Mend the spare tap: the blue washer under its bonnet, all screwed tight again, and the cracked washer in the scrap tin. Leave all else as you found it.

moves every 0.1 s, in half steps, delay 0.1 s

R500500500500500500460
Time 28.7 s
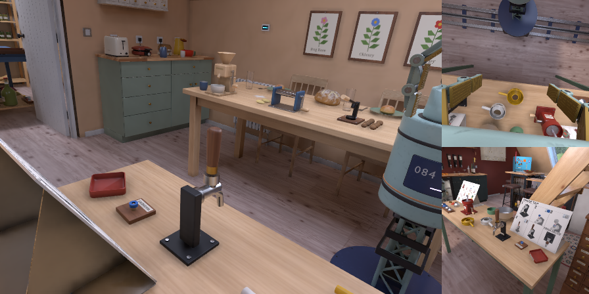C523 R605531361500600500573500431176e655361425

R491498501500508500460
R477498505500520500460
R454496509500538500460
R436494514500558500460
R422490517500570500460
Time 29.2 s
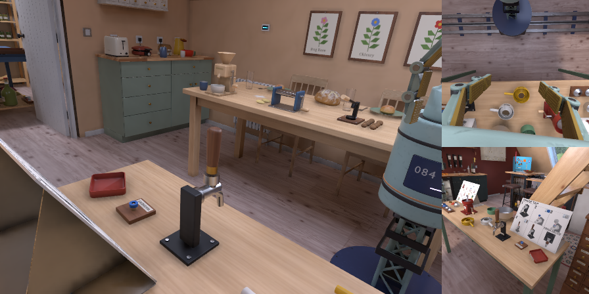C523 R599531362500600500558500419130e653362426

R418490518500574500460
R418490518501574503460
R419492518501574503466
R420492517501574503500
R418492518501574503500
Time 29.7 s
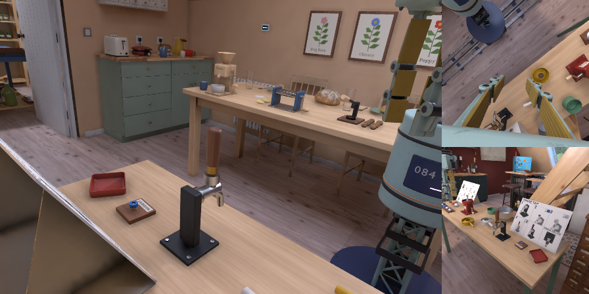C523 R578528367501600499495500400060e643365427

R418492518501572503500
R419492518501572503500
R419492518501574503500
R420492517502574505500
R418494516503574503500
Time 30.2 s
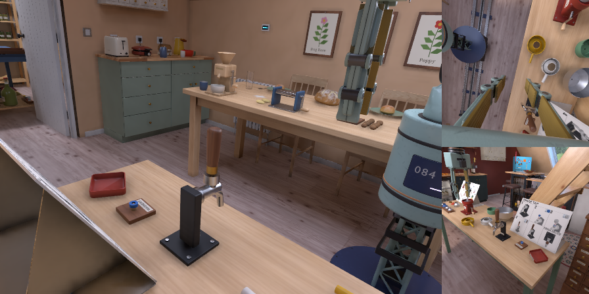C523 R559526371502600499439501421060e631369428

R418494516501574503500
R418496518501574503500
R419496518501574504500
R420496517501574504500
R419496518501572503500
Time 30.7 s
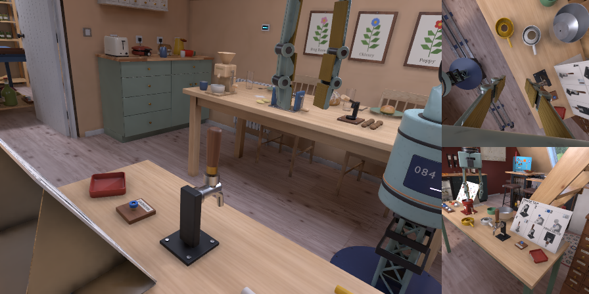C523 R536524376501600500402501483060e620374428

R420496517501572503500
R418498516501574503500
R420498517501574504500
R418502518501574504500
R420506517501570504500
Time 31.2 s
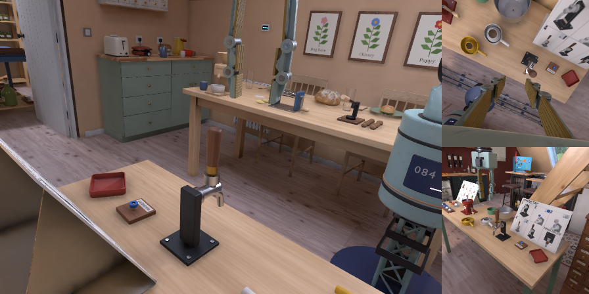C523 R515523381501600500412501547060e607382429

R422510517501564503500
R440518513501546503500
R463524508499526504500
R484528503499510504500
R496526501
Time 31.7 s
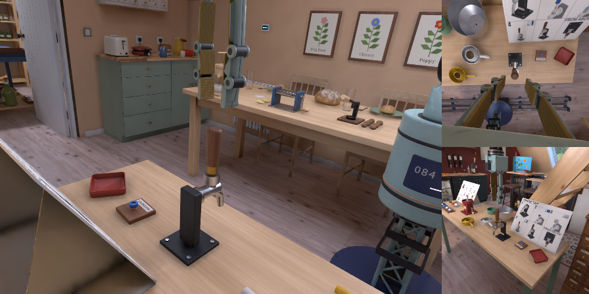C523 R500528384501600500440501580060e595390429

R501520498
R503510499
hold
hold
R500504500500500500487
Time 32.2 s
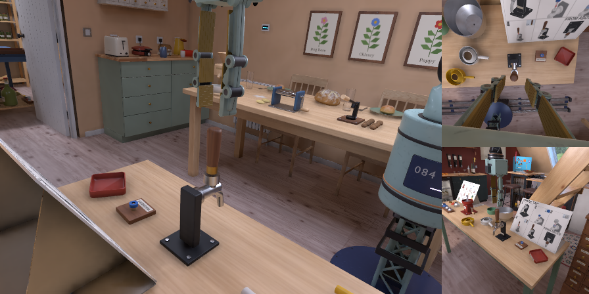C523 R500531384500600500439500580060e594391428

R501512498
R501524496
R500542494
R501558492
R501566492
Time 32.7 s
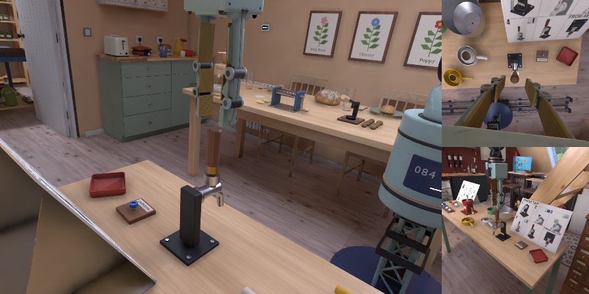C523 R500535383500600500439500580060e592393427

R501560496
R500544500
R499528502
R500512500
hold
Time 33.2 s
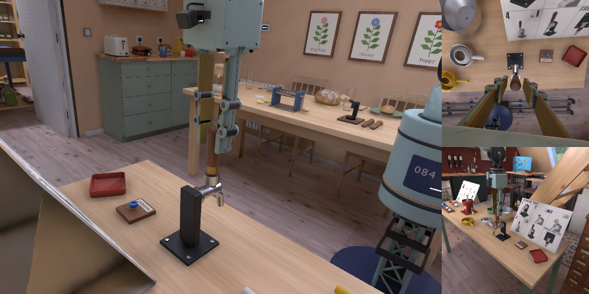C523 R500549383501600500439500580047e588398425

hold
R502500501500500500460
R500500500500500500460
R500500500500500500460
R500500500500500500460
R500500500500500500468
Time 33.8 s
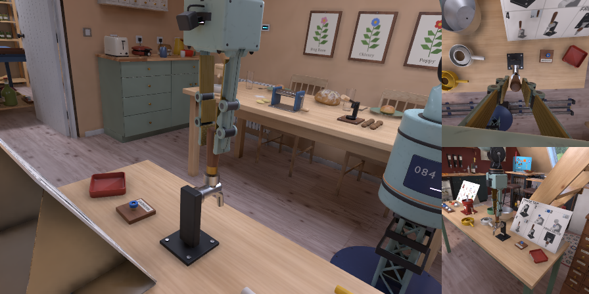C523 R500549382500600500439500580031e588398425

hold
hold
hold
R500500500500466500500
R500500500500430500500
R501500498500412500500
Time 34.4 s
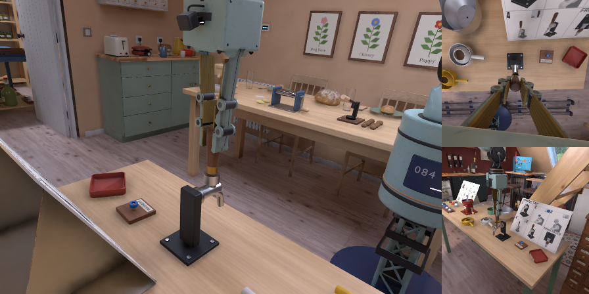C523 R500549383500600500433500575027e588398425

R501500498500412500500
R501500498500414500500
R500500500500414500500
R500500500500414500500
R500500500500414500500
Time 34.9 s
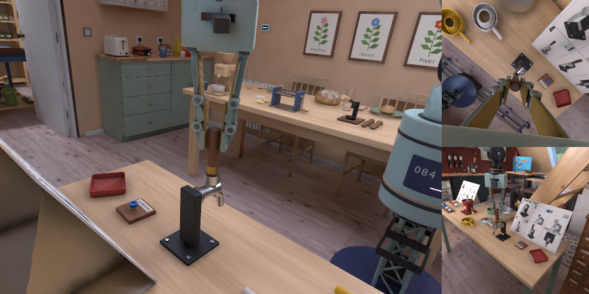C523 R500549383500600500401500514027e588398424

R500500500500414500500
R500500500500412500500
R500500500500412500500
R500500500500414500500
R500500500500414500500
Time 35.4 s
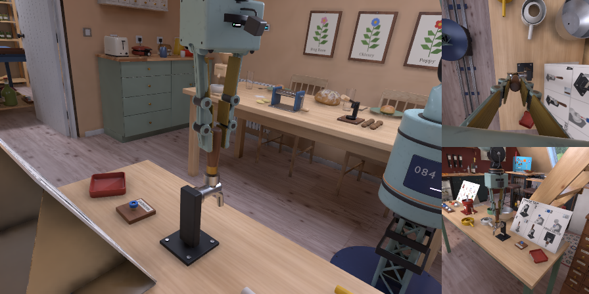C523 R500549383500600500420500439027e588398424

R498500499500414500500
R498500499500414500500
R498500499500414500500
R498500499500412500500
R498500499500412500500
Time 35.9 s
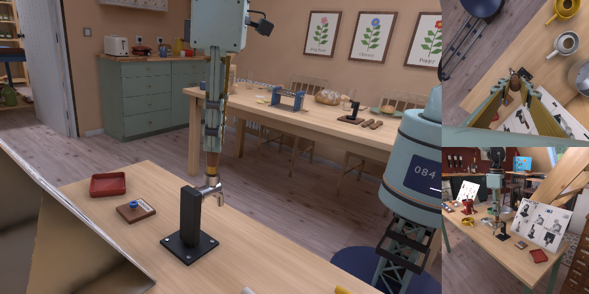C523 R500549383500600500493500400027e588398424

R498500499500414500500
R498500499500414500500
R498500499500414500500
R499500497500414500500
R499500497500414500500
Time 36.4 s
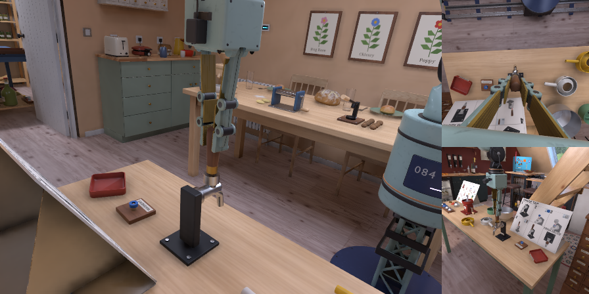C523 R500549383500600500566500425027e588398425

R499500497500414500500
R498500499500412500500
R499500497500412500500
R499500497500414500500
R499500497500414500500
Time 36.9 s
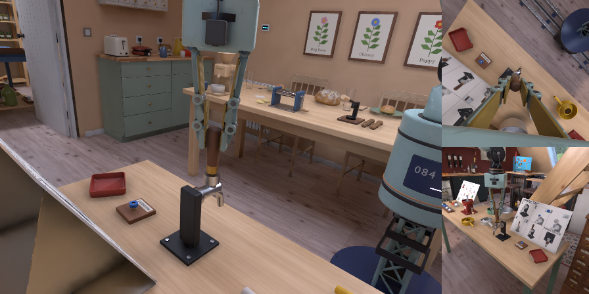C523 R500549383500600500600500494027e588398425

R499500497500414500500
R501500498500414500500
R501500498500414500500
R501500498500412500500
R501500498500432500500
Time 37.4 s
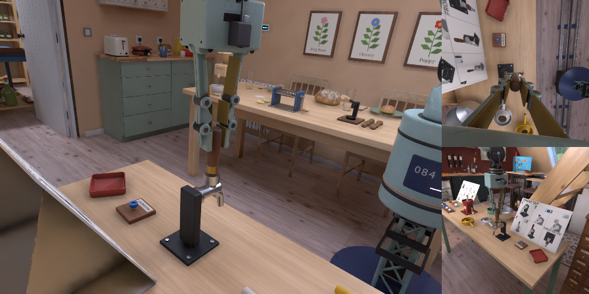C523 R500549383500600500576500565027e588398425

R501500498500466500500
hold
hold
R501500498500500500514
hold
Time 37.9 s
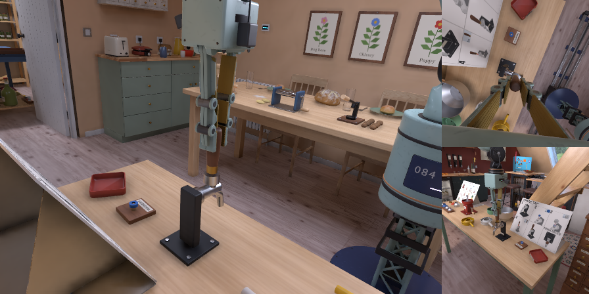C523 R500549383500600500552500585027e588398425

hold
hold
R499500502500506500500
R500500500500534500500
R500500500500564500500
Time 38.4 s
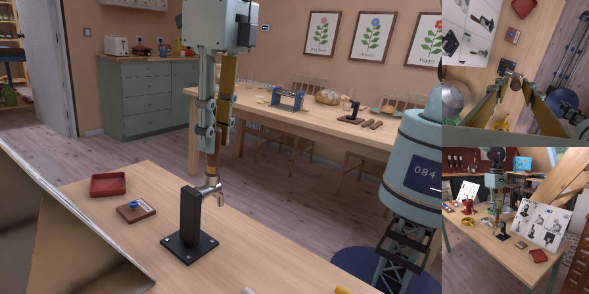C523 R500549383500600500553500585041e588398425

R500500500500582500500
R500500500500584500500
R500500500500584500500
R500500500500582500500
R500500500500584500500
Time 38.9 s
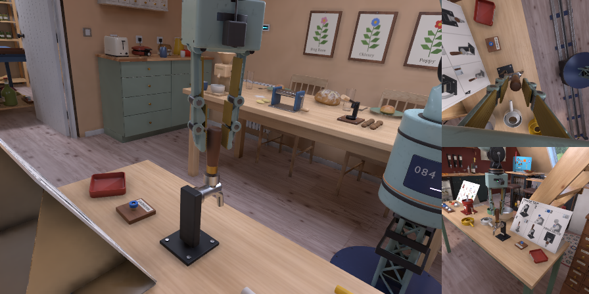C523 R500549383500600500594500534041e588398425

R500500500500584500500
R500500500500584500500
R500500500500582500500
R500500500500582500500
R500500500500584500500
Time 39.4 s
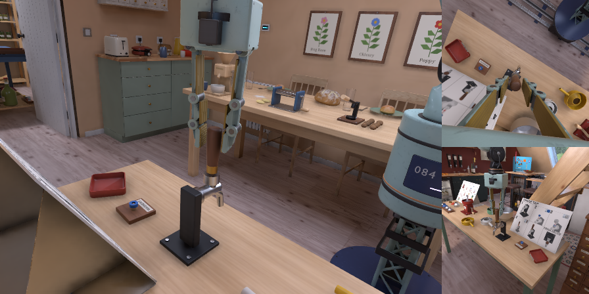C523 R500549383500600500592500460041e588398425

R500500500500584500500
R500500500500582500500
R500500500500582500500
R500500500498584499500
R500500500498584499500
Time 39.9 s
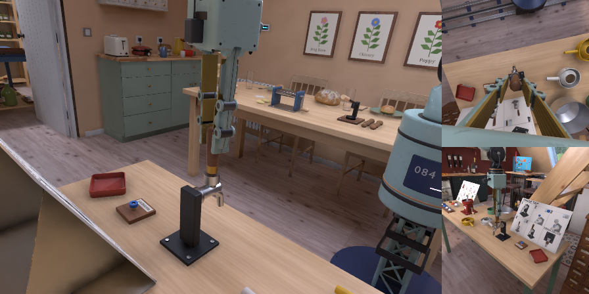C523 R500549383500600500540500408041e588398424

R499500502500584500500
R500500500500582500500
R500500500500582500500
R500500500500584500500
R500500500500584500500
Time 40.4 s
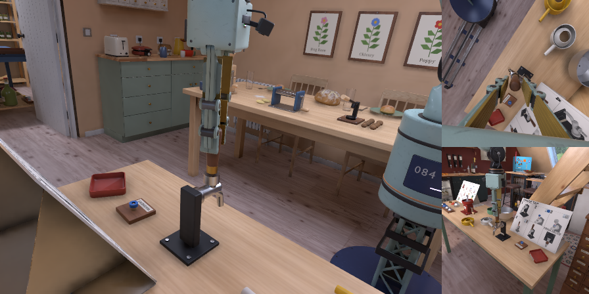C523 R500549383500600500466500406041e588398425

R500500500500582500500
R500500500500582500500
R500500500500584500500
R500500500500584500500
R500500500500582500500
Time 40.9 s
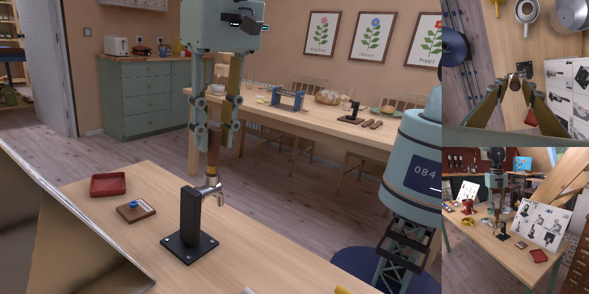C523 R500549383500600500411500455041e588398425

R500500500500582500500
R500500500500584500500
R500500500500584500500
R500500500500582500500
R500500500500582500500
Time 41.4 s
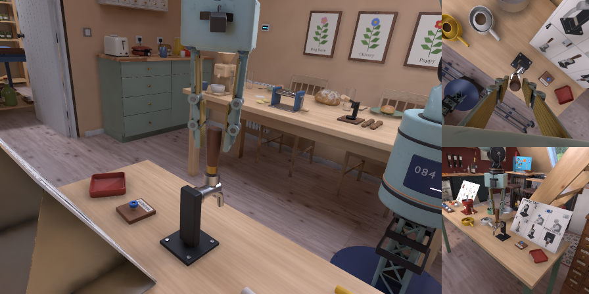C523 R500549383500600500404500528041e588398425

R500500500500566500500
R500500500500534500500
hold
hold
R500500500500498500460
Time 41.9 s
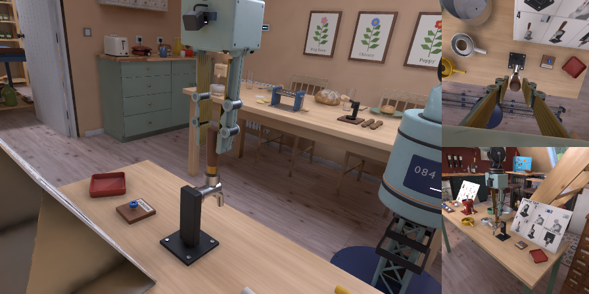C523 R500549383500600500426500567041e588398425

hold
hold
hold
hold
hold
R500500500500482500500
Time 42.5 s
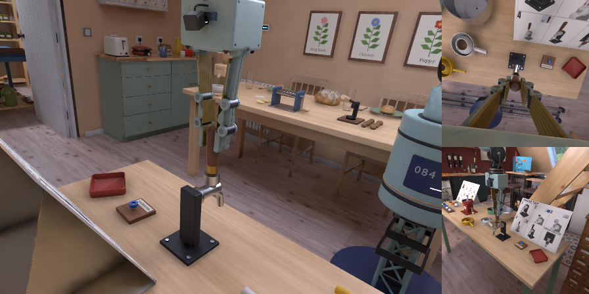C523 R500549383500600500425500566027e588398425

R500500500500448500500
R500500500500422500500
R500500500500414500500
R500500500500414500500
R500500500500414500500
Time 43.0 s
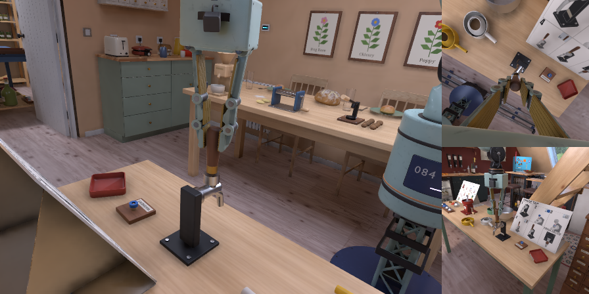C523 R500549383500600500403500525027e588398425

R500500500500414500500
R500500500500414500500
R500500500500414500500
R500500500500412500500
R500500500500414500500
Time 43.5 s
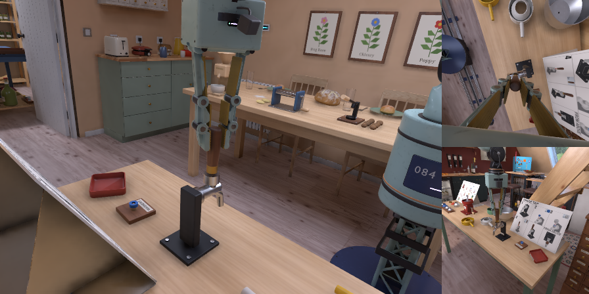C523 R500549383500600500413500450027e588398425

R500500500500414500500
R500500500500414500500
R500500500500412500500
R500500500500414500500
R500500500500414500500
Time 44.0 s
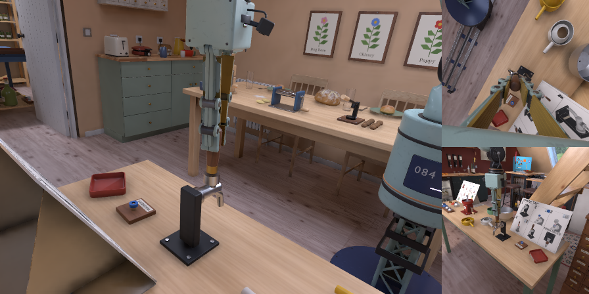C523 R500549383500600500467500406027e588398425

R500500500500414500500
R500500500500412500500
R500500500500412500500
R500500500500414500500
R500500500500414500500
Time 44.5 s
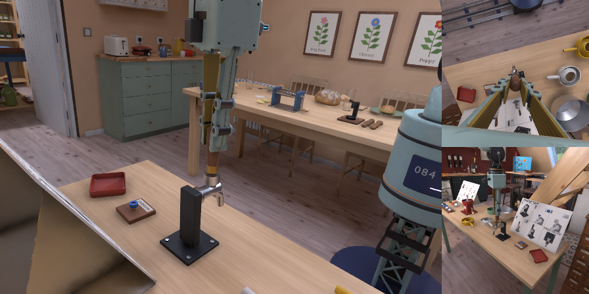C523 R500549383500600500550500413027e588398425

R500500500500414500500
R500500500500414500500
R500500500500414500500
R500500500500412500500
R500500500500412500500
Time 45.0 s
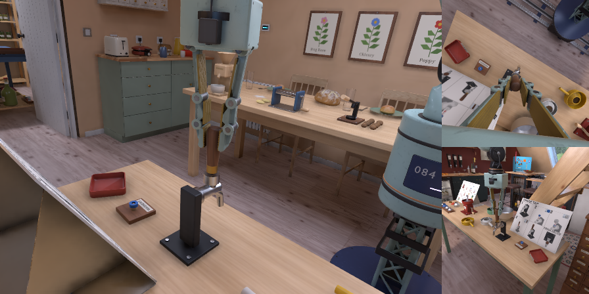C523 R500549383500600500594500466027e588398425

R500500500500414500500
R500500500500414500500
R500500500500414500500
R500500500500414500500
R500500500500414500500
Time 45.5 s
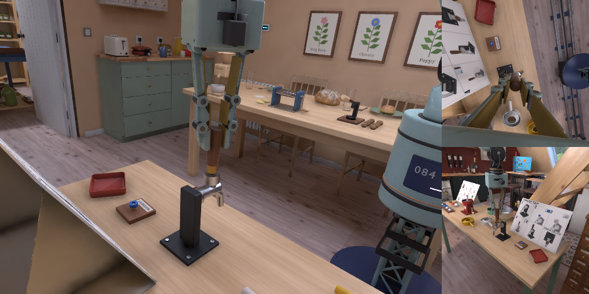C523 R500549383500600500591500542027e588398425

R500500500500412500500
R500500500500418500500
R500500500500448500500
hold
hold
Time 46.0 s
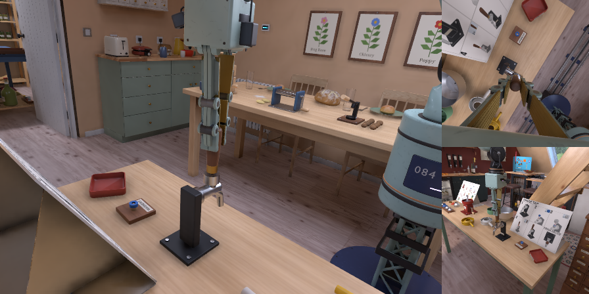C523 R500549383500600500536500593027e588398425

R500500500500500500500
R500500500500500500514
hold
hold
hold
hold
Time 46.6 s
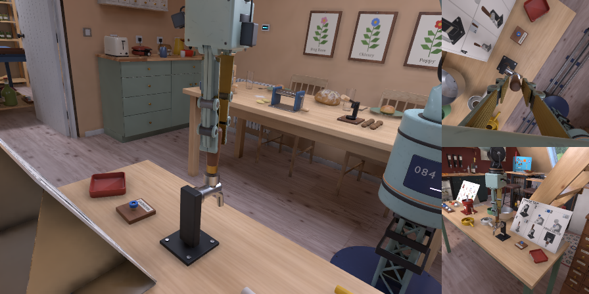C523 R500549383500600500535500594041e588398425

hold
R500500500500506500500
R500500500500534500500
R500500500500566500500
R500500500500584500500
R500500500500588500500
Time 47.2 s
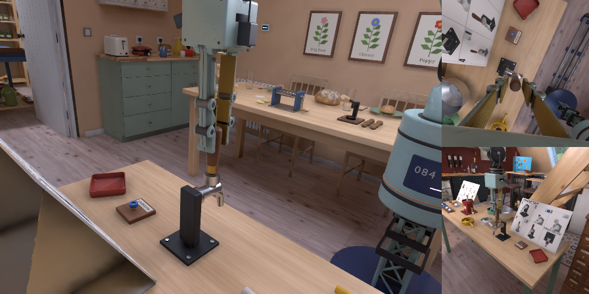C523 R500549383500600500556500583041e588398425

R500500500500588500500
R500500500500586500500
R500500500500586500500
R500500500500586500500
R500500500500588500500
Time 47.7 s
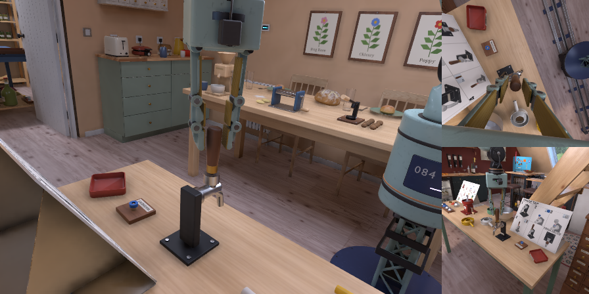C523 R500549383500600500598500519041e588398425

R500500500500586500500
R500500500500586500500
R500500500500586500500
R500500500500586500500
R500500500500588500500
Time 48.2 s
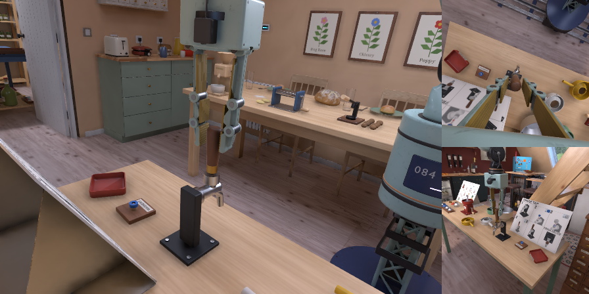C523 R500549383500600500587500451041e588398425

R500500500501588498500
R500500500501586498500
R500500500500586500500
R500500500500586500500
R500498500500586500500
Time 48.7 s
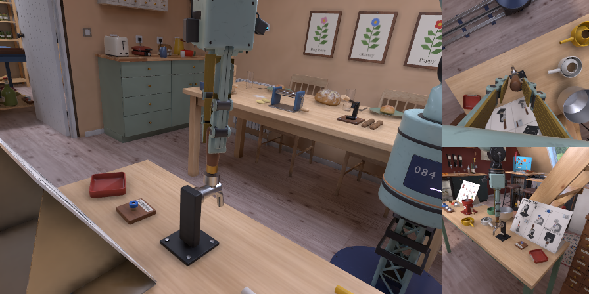C523 R500549383500600500527500404041e588398425

R500500500500586500500
R500500500500588500500
R500500500500588500500
R500502500500586500500
R500500500500586500500
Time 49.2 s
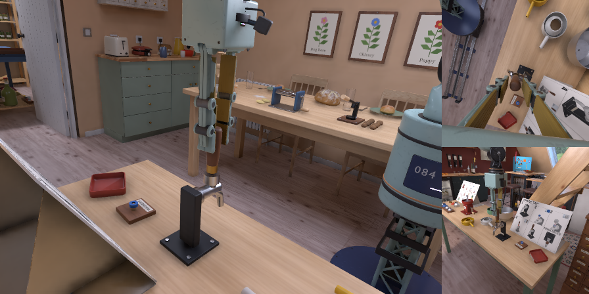C523 R500549383500600500444500417041e588398425

R500500500500586500500
R500500500500586500500
R500500500500586500500
R500500500500586500500
R500500500500586500500
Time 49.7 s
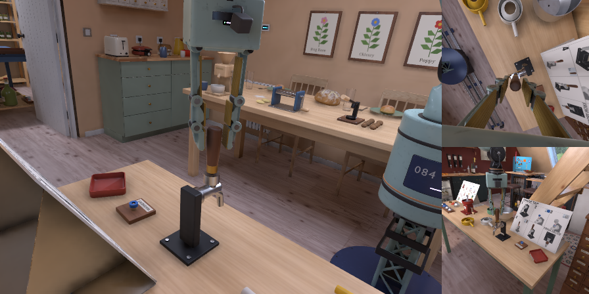C523 R500549383500600500402500480041e588398425

R500500500500588500500
R500500500500586500500
R500500500500558500500
R500498500500524500500
hold
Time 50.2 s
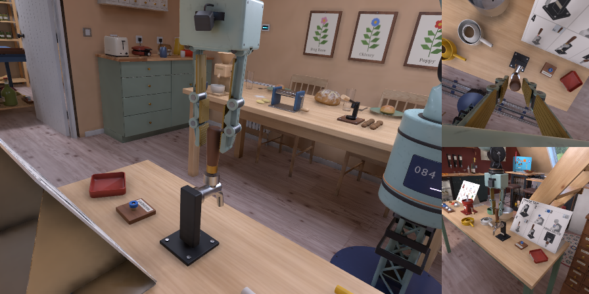C523 R500549383500600500413500549041e588398425

R500500500500500500460
hold
hold
hold
hold
